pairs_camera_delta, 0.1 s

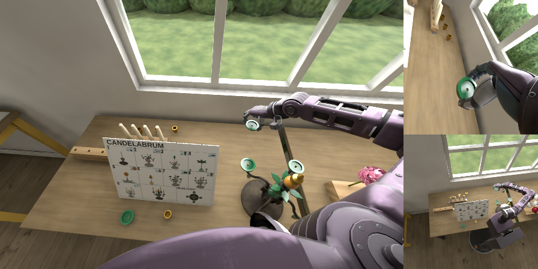R 218 -42 623, 1 57 82, -67 -60 43, 49, tips 13 8 104, 20 69 105, 6 70 105, -8 36 47, -18 35 42. Base. Camera 696, 0 -57 -82

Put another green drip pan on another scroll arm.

position x=-35 y=-6 z=-41 rotation rx=-0.6 ry=-8.9 rz=-12.7 grip=-15 thumb thumb_x=+1 thumb_y=+11 thumb_z=-1 index index_x=-1 index_y=-5 index_z=+0 middle middle_x=+0 middle_y=-6 middle_z=-1 ring ring_x=-1 ring_y=+1 ring_z=+0 little little_x=+0 little_y=+0 little_z=+0
